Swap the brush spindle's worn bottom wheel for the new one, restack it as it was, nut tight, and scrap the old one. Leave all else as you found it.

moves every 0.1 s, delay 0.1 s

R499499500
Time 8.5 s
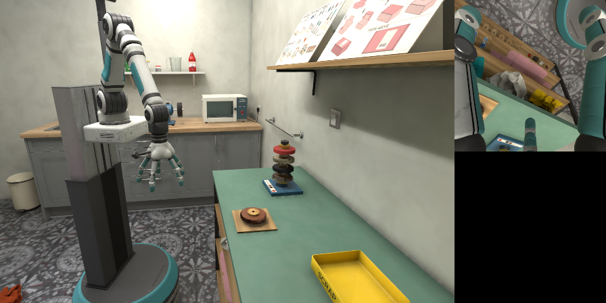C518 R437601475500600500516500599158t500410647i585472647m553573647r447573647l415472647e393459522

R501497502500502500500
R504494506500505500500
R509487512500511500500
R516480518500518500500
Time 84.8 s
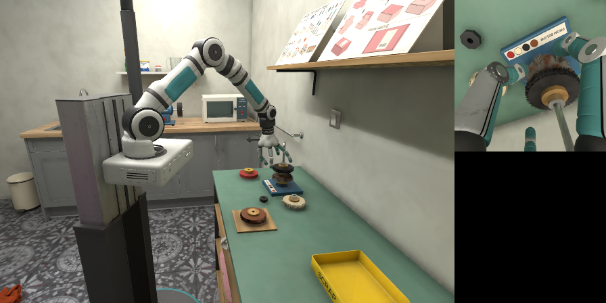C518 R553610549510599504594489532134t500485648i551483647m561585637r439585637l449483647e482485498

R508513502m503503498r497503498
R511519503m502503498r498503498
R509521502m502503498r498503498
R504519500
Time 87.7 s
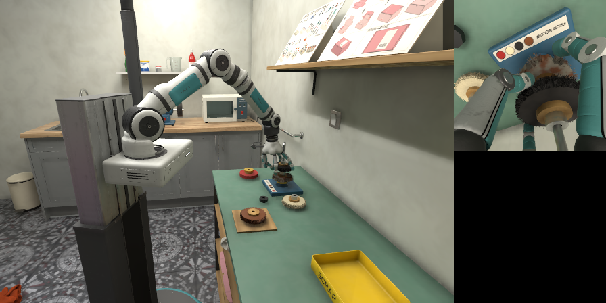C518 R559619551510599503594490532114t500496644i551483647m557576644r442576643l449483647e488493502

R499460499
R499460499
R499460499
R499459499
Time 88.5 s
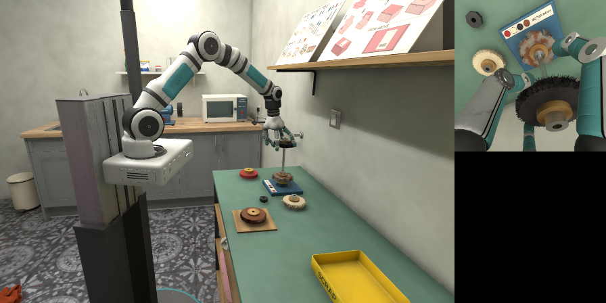C518 R559587551510599503594489532114t500495644i551483647m558576643r442576643l449483647e478479495

R483471498500501500500
R470484498500502500500
R459498498500503500500
R454511497500503500500
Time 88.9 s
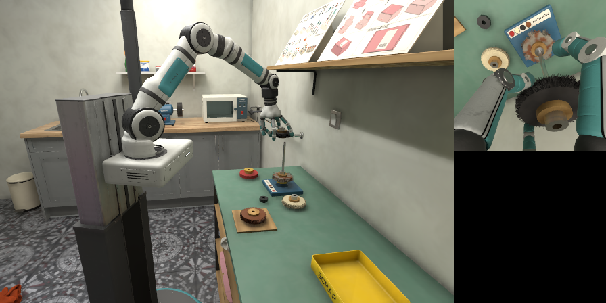C518 R553575551510599503595489531114t500496644i551483647m557576643r442576643l449483647e471473491

R460528497500504499500
R469542498501504499500
R475549498501504500500
R478550498500503501500
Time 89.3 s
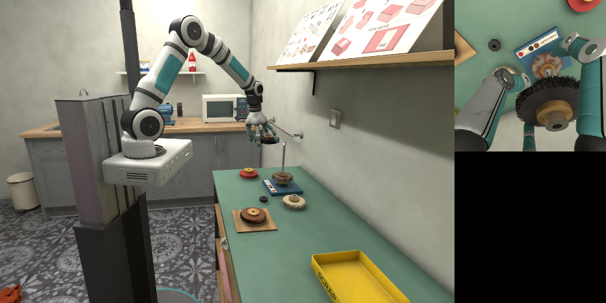C518 R538583550511599503596488526114t500496644i551483647m557576643r442576643l449483647e465469491

R478550498500503500500
R477551498500504500500
R477550498501504499500
R478550498501503499500
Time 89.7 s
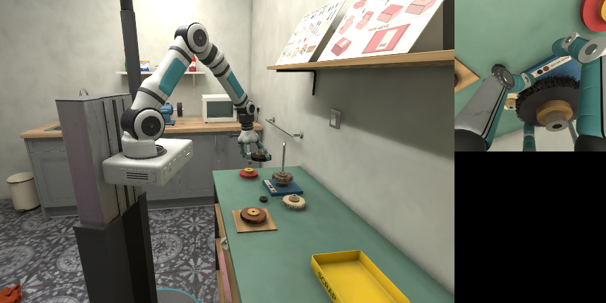C518 R527608550511599502597489521114t500496644i551483647m557576643r442576643l449483647e468474497

R478550497500503500500
R478550498500504500500
R480547499501503499500
R484543498501502499500
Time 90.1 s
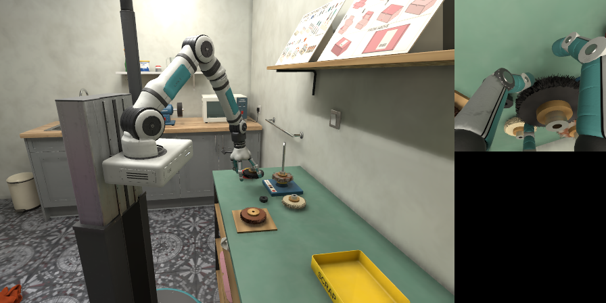C518 R518630549511599501598489515114t500496644i551483647m557576643r442576643l449483647e473483506

R491533498
R496522499
R499511499
R499506499
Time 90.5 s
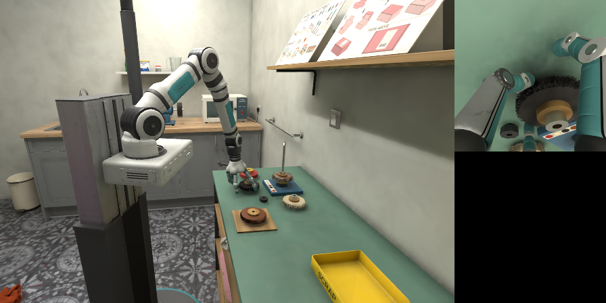C518 R514645549511599502598488513114t500496644i551483647m557576643r442576643l449483647e477492513

hold
Rt500502499
Rt500504499i499501500
hold
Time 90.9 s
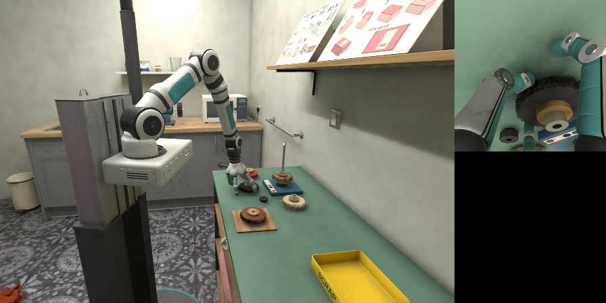C518 R514647549512599502598488513114t500496644i551483647m557576643r442576643l449484646e477493513

Rm504506496r496506496l501500501
Rt500504499m507509494r493509494
Rt500504498m507510493r493510493l502500501
R500501499t500501499m506509493r494508493
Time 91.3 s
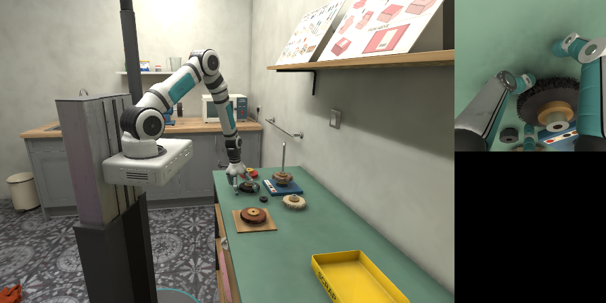C518 R514647549512599502598488514119t500498644i550484647m560580641r439580641l449484647e477493513

Rt500499499m504506494r496506495
Rt500498500m502503497r498502498l502500500
Rt500498500i501499500r500500499l502500499
Rl502501499
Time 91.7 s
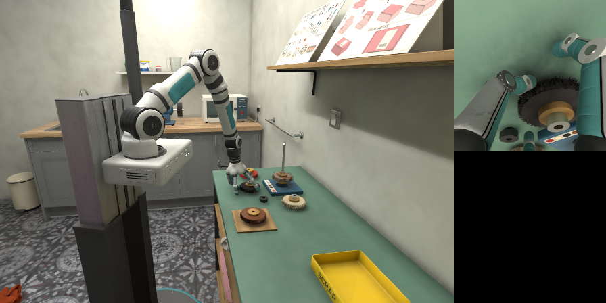C518 R514647549512599501598488514133t500498643i550484647m566588634r433588634l450483647e477493513

hold
R499500499i502499500l500501499
Ri503498500l499501500
Ri504498501l498500501
hold
R498499498i504499501
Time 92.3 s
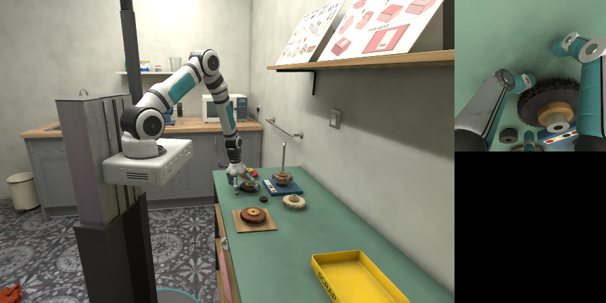C518 R514647549512599502598488513133t500497643i551483646m567589634r434587634l451484646e477493513

R497496498i503500501l497499501
R496490498i501501501l497498502
R498479499i498501500r500501501l499499501
R501468500500501500500i497501499m499500500r501501500l501500499
